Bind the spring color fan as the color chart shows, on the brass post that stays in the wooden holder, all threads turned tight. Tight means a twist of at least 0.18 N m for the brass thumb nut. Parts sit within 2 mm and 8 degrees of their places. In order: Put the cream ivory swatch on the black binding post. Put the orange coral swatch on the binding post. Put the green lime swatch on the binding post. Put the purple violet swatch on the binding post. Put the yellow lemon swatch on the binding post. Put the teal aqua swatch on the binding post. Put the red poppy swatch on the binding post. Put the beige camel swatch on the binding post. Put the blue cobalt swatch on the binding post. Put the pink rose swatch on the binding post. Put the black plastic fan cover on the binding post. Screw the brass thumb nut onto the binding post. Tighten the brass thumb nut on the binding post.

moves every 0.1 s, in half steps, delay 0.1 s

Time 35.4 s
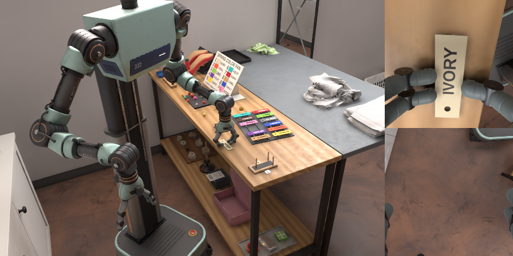C531 R438706464500600500561500579126t500425646i512574647m488574647e368644501 L527742611500600500408500461024t500521629i512480630m488480631e469656658

Lt500499499i500501499m500502499
L499500502t500498498i500502498m500503498
Lt500497498
Lt500496498i500503499
Lm500503499
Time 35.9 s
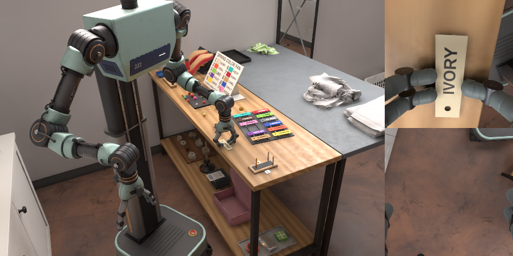C531 R438706464500600500561500579126t500425646i512574647m488574647e367644501 L527742611500600500408500461024t500521630i512480630m488480631e469656658

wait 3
L499492502
L499484502501500498500
L499478502
L500476500
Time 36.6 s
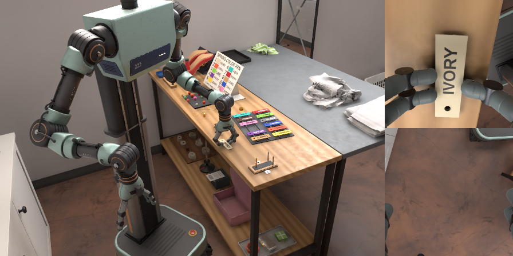C531 R438706464500600500561500579126t500425646i512574647m488574647e367644501 L527740611501600500408501461024t500521630i512480630m488480631e468656659

L503464500500498500500
L504452495498494499500i500502500
L512450484495484493500
L521456473492474488500
